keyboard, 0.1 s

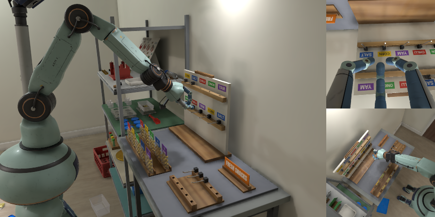R 118 352 1125, 70 64 32, -2 -43 90, 22, tips 0 -25 147, 20 11 147, 8 -5 130. Base. Camera 636, -1 31 95, 100 4 0

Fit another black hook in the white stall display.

> d1 f13 s20
